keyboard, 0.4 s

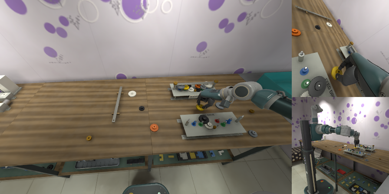R 316 494 378, 0 100 1, -60 -1 80, 3, tips 15 34 124, 15 61 125, 6 45 62, -10 42 56, -22 42 51. Base. Camera 594, 0 74 67, 100 0 0

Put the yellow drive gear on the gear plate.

> a12 r15 s71 e7 x3
